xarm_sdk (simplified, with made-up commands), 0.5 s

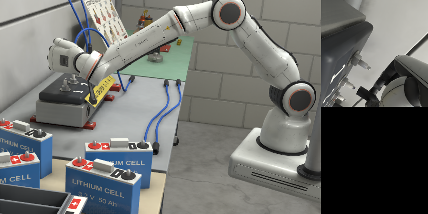R 793 172 213, 38 -92 -8, 93 38 -1, 4, tips 22 49 176, 22 85 178, 9 63 89, -14 60 80, -31 60 73. Base. Camera -114 1384 592, 39 -86 -34, -89 -44 9
arm.set_servo_cartesian([793.3, 171.9, 212.6, -171.9, 85.3, 120.4])
arm.set_gripper_position(25)
arm.move_thumb(21.8, 48.8, 176.2)
arm.move_index(22.1, 85.1, 178.2)
arm.move_middle(9.3, 63.0, 88.9)
arm.move_ring(-14.0, 59.9, 79.6)
arm.move_little(-31.0, 59.9, 72.6)
base.move(0.0, 0.0, 0.0)

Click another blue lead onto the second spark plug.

arm.set_servo_cartesian([794.3, 167.3, 209.8, -172.6, 85.5, 119.9])
arm.set_gripper_position(0)
arm.move_thumb(25.5, 83.9, 161.1)
arm.move_index(29.1, 49.0, 161.7)
arm.move_middle(9.2, 63.0, 88.8)
arm.move_ring(-14.2, 60.3, 79.2)
arm.move_little(-30.3, 59.3, 73.0)
base.move(-0.1, 0.0, 0.0)
